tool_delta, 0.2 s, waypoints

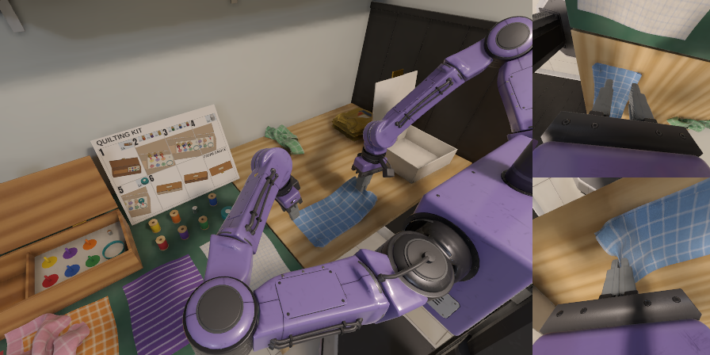R 315 637 652, -5 100 -2, -91 -5 -41, 4. L 58 578 497, 26 95 17, -57 0 82, 30. Base. Camera 717, -1 67 74, 100 2 0

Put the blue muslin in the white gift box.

R498513472500500500500 L500500500
